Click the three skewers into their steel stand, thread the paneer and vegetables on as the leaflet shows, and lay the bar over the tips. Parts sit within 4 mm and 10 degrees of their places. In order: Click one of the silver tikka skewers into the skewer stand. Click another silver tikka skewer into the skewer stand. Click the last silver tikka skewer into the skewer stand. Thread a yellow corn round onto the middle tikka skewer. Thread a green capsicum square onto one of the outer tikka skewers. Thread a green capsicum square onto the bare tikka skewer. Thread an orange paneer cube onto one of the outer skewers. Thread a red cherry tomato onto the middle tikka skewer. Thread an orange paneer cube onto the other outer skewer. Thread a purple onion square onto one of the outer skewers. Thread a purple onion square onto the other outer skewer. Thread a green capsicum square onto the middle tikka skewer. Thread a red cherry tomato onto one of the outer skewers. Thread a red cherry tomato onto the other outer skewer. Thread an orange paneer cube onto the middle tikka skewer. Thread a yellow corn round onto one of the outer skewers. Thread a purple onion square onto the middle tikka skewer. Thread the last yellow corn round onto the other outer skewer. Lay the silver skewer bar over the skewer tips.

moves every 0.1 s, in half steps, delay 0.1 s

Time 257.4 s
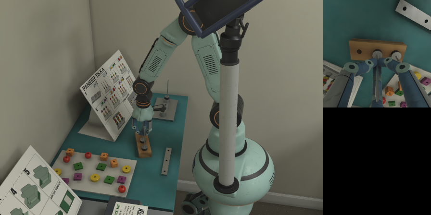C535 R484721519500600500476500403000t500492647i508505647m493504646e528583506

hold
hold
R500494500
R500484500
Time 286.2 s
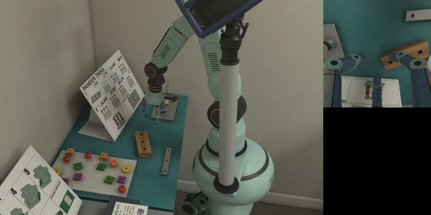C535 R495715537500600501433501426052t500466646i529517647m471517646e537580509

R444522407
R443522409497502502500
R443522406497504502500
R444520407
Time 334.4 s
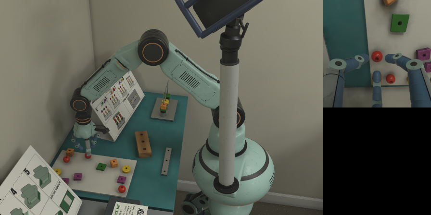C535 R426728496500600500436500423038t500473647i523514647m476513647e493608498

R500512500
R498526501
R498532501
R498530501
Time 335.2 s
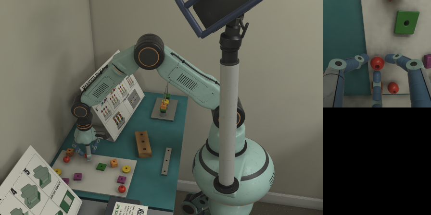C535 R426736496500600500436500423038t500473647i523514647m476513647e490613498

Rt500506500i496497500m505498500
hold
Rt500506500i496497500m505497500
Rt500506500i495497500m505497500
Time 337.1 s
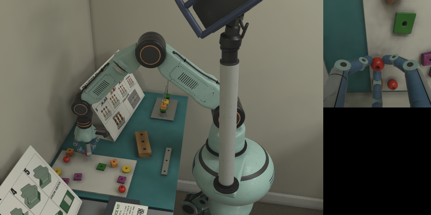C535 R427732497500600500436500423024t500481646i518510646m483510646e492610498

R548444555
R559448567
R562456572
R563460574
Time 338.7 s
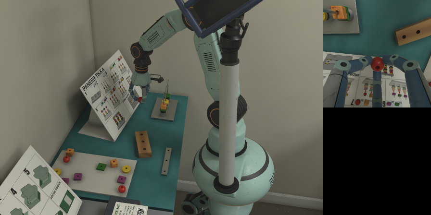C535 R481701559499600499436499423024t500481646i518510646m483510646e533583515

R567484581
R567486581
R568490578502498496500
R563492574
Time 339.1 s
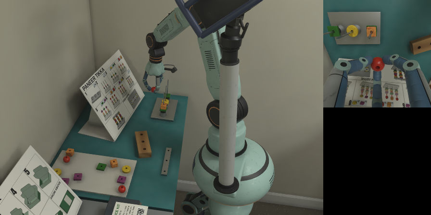C535 R496698576499600499436499423024t500481646i518510646m483510646e537583520

R555494565502500499500
R540500548
R525502532
R511502514
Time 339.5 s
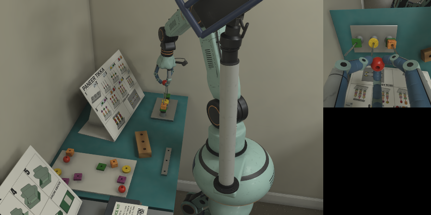C535 R508697590499600499437499422024t500481646i518510646m483510646e539584525

hold
hold
hold
R498506501
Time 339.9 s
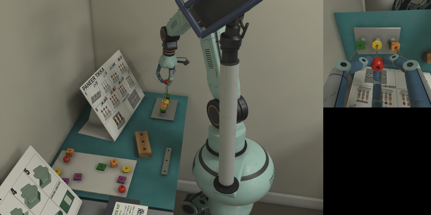C535 R510697592500600500437500422024t500481646i518510646m483510646e539584526

R499512503
R499516503
R500518500
R500524500
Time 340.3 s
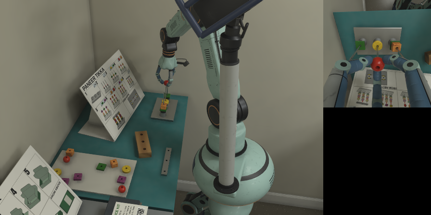C535 R510699592500600500437500422024t500481646i518510646m483510646e539585528

R500534500
R500546500
R500552500
R500558500
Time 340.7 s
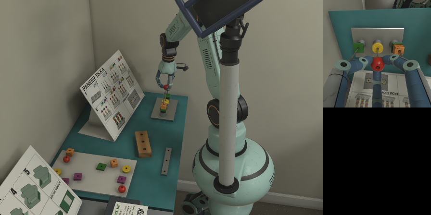C535 R510707592500600500437500422024t500481646i518510646m482510646e537587531

R498556501
R500548500
R500538500
R500524500
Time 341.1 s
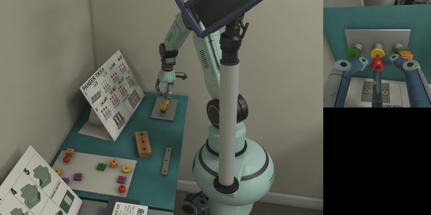C535 R510719592500600500437500422024t500481646i518510646m482510646e533592538

R500512500t500506498i491496496m509496496
R500506500t500502499i497499499m503499499
R500502500t500499500i501501500m499500500
Rt500497500i503502500m497501500
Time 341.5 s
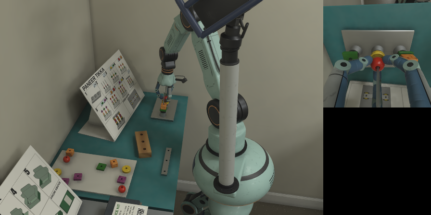C535 R510722592500600500437500422025t500481646i518511646m482511646e532593540

Rt500495500i504502500m496502500
Rt500493500i505503500m495503500
Rt500495500i503501500m497502500
hold
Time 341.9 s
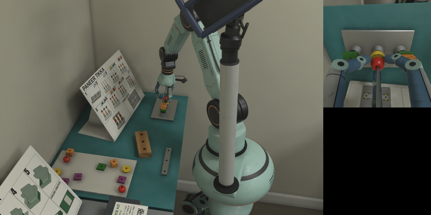C535 R510722592500600500437500422034t500476647i522513646m478513647e532593539

hold
hold
R500488500
R500472500
R502450499
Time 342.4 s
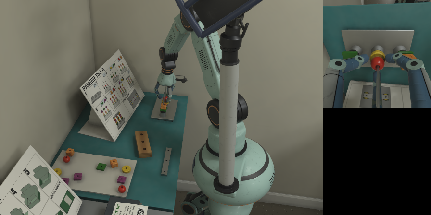C535 R510721592500600500437500422038t500473646i523513646m477513647e533593539

R501432497
R499420494
R494418487500498500500
R485430465500494500500
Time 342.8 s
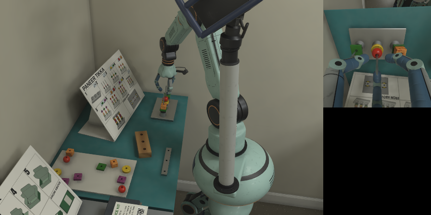C535 R510707592500600500437500423038t500473646i523513646m477513647e537587531

R473448442499492498500t500497500i503502500m497502500
R460468421499490498500
R452488412498490501500
R448500410498490501500
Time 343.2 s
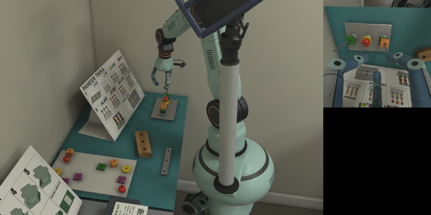C535 R504695580500600501441501419042t500471647i525514646m475515647e540581519

R445508412497490499500
R441516414497490499500
R438520416498490501500
R437522419498490501500
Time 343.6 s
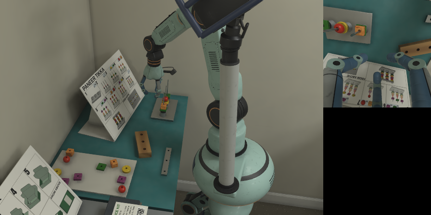C535 R492697561501600501448501415045t500470647i526515647m474515647e540580511

R436526420498488501500
R432528422498488501500
R429530424498490501500
R427532425498490501500
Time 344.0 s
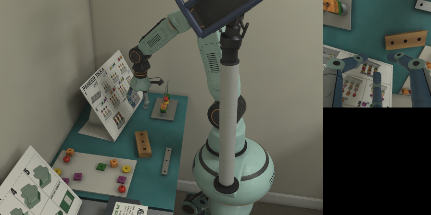C535 R478702543501600501455501411045t500470647i526515647m474515647e534581510

R428532430498490504500
R424534432498490504500
R422534436498490501500
R420536437498488501500
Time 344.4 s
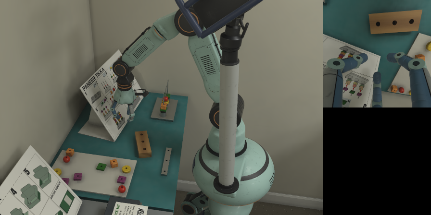C535 R462708527500600501462501408045t500470647i526515647m474515647e523586508

R418536438498488501500
R416536442498490501500
R414536446499490503500
R413536451499490503500
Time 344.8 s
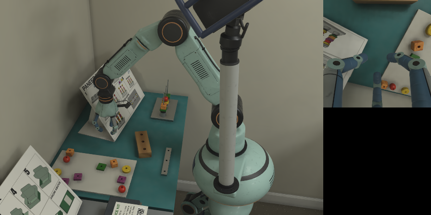C535 R444716514501600500470501405045t500470647i526515647m474515647e508595505

R412536454498490501500
R408534459498490501500
R407532464499490503500
R412528473499490503500
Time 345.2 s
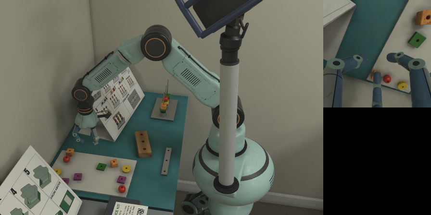C535 R425723504501600500477500403045t500470647i526515647m474515647e494608501

R423520482499492503500
R444512493499494503500
R464506499
R482504502501498502500
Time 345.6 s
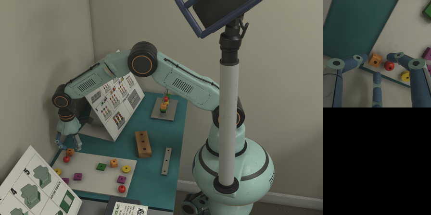C535 R408728499501600500483500401045t500470647i526515647m474515647e484621499

R494502501
hold
hold
R501510497
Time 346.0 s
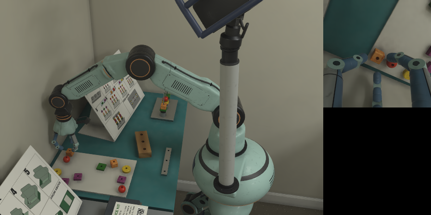C535 R406728499500600500484500401045t500470647i526515647m474515647e483624499

R501522497
R501530497
R499530498
R500524500
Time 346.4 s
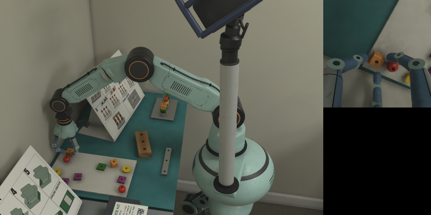C535 R406733499500600500484500401045t500470647i526515647m474515647e482626499

R500514500
hold
R500502500
Rt500505500i496498500m504497500
hold
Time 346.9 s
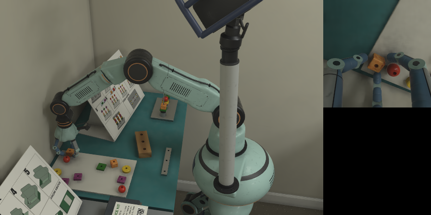C535 R406736499500600500484500401045t500470647i526515647m474515647e481628499

Rt500505500i496498500m504497500
Rt500505500i496498500m504498500
Rt500505500i496498500m504498500
Rt500505500i496498500m504498500
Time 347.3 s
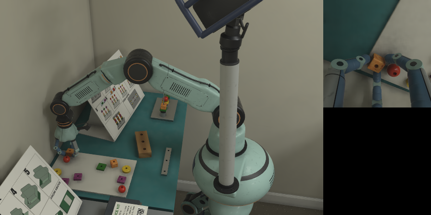C535 R406736499500600500484500401034t500476647i522513647m478512647e481628499

Rt500501499i499499499m502499499
Rt500504498i494497497m506497497
Rt500507496i490494495m510494495
Rt500509497i489493495m511494495
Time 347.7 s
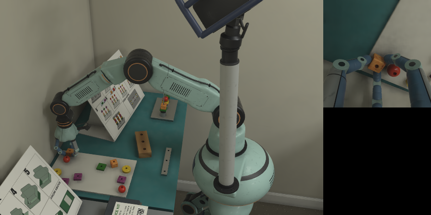C535 R406736499500600500484500401030t500478646i520512646m480511646e481628499

Rt500508497
hold
R500496500i489495496
R500494500
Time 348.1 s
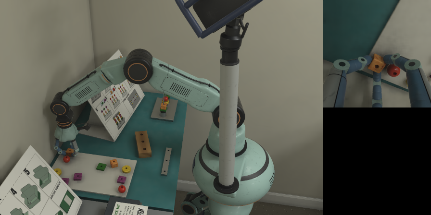C535 R406736499500600500484500401028t500479646i520511646m480511646e481628499

R500490500
R503484501
R514474500
R531464504
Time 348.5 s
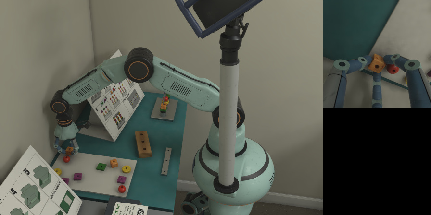C535 R407733499500600500484500401028t500479646i520512646m480511646e482626499

R554454511
R574452517
R585454527499500498500
R591456535
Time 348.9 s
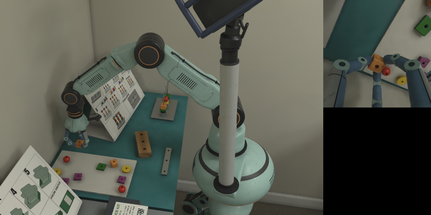C535 R420723502499600500484500401028t500479646i520512646m480511646e490612500

R589460543
R587462552
R583466557
R580468563
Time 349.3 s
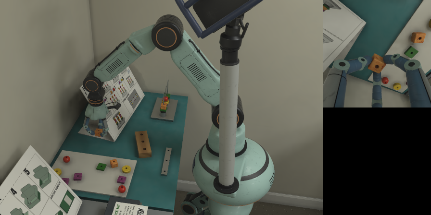C535 R439714512499600500484500401028t500480646i520511646m480511646e505597504

R576470568
R574472572
R572474573
R570476577
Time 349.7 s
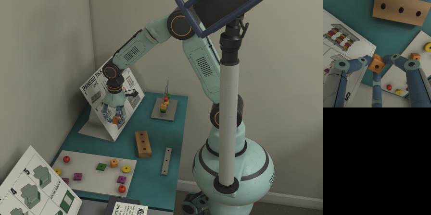C535 R456708527499600499484499401028t500480646i520511646m480511646e518588508

R567478581
R564480583
R563480585
R561482587
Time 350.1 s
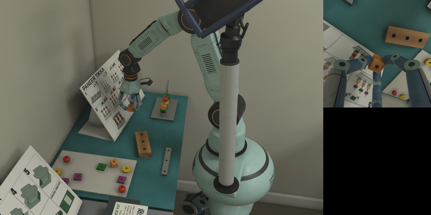C535 R470703544499600499484499401028t500480646i520511646m480511646e528584512

R560484588
R558486589
R556488590
R556490590
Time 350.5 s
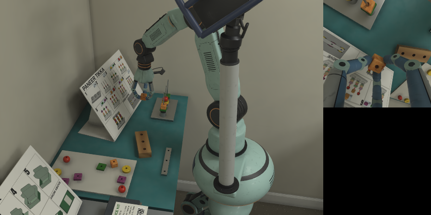C535 R484700563499600499484499401028t500480646i520511646m480511646e534583515

R556490590
R556490593
R556494593
R556496590
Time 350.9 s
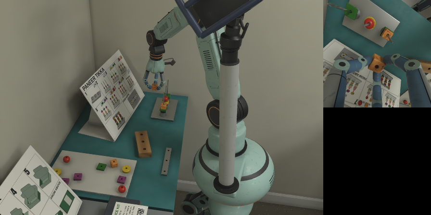C535 R496697583499600499484499401028t500480646i520511646m480511646e536584522

R555496588
R552496583
R543498568
R532500551
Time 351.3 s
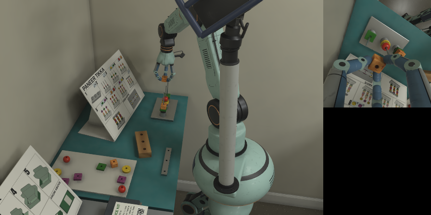C535 R508697602500600499484499401028t500480646i520511646m480511646e537588532

R519500530
R510500515m511496495
hold
R501500502502502499500
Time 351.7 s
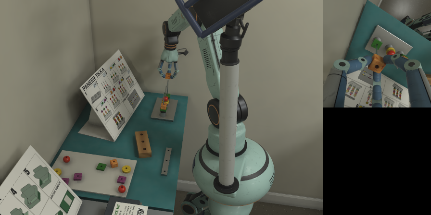C535 R512697608500600499484499401028t500480646i520511646m480511646e538590537

hold
hold
R500506500
R500512500
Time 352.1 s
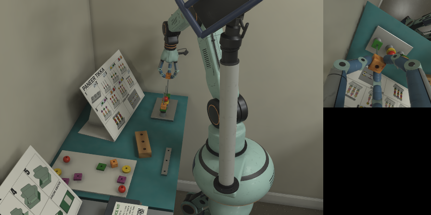C535 R512697608500600500483500401028t500480646i520511646m481511646e538590537

R500516500
R500518500
R500526500
R500534500
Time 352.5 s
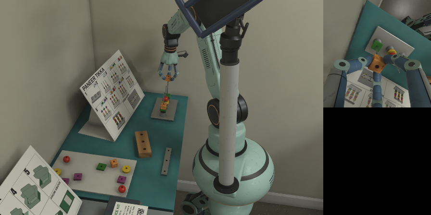C535 R512701608500600500483500401028t500480646i520511646m481511646e537591538

R498546501
R500556500
R500560500
R500558500
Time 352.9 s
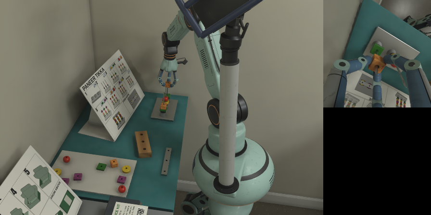C535 R512712608500600500483500401028t500480646i520511646m481511646e535594542

R500552500
R500540500
R500524500
R500514500t500505498i491496496m508497497
